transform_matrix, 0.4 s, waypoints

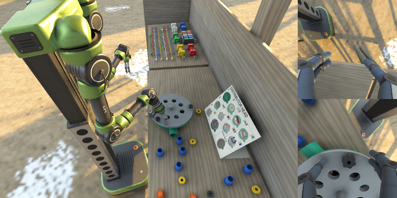R 366 -68 942, -3 5 -100, -72 69 6, 104, tips 0 -61 146, 12 61 148, -12 60 147. L 264 490 1038, 0 0 -100, 22 98 0, 79, tips 0 49 145, 12 -47 147, -12 -48 147. Base. Camera 178 -749 1888, 13 68 -72, 96 -27 -7
right matrix: -0.694 -0.719 -0.032 0.366 -0.720 0.693 0.048 -0.068 -0.012 0.056 -0.998 0.942; gripper: 0.104; thumb: 0.000 -0.061 0.146; index: 0.012 0.061 0.148; middle: -0.012 0.060 0.147
left matrix: -0.975 0.220 -0.004 0.264 0.220 0.975 -0.004 0.490 0.003 -0.005 -1.000 1.038; gripper: 0.079; thumb: 0.000 0.049 0.145; index: 0.012 -0.047 0.147; middle: -0.012 -0.048 0.147
base: 0.000 0.000 0.000

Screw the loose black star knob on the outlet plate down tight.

right matrix: -0.694 -0.720 0.002 0.349 -0.720 0.694 0.009 -0.044 -0.007 0.005 -1.000 0.944; gripper: 0.126; thumb: 0.000 -0.075 0.145; index: 0.012 0.073 0.147; middle: -0.012 0.074 0.147
left matrix: -0.975 0.220 -0.003 0.264 0.220 0.975 -0.003 0.490 0.002 -0.004 -1.000 1.038; gripper: 0.080; index: 0.012 -0.048 0.147
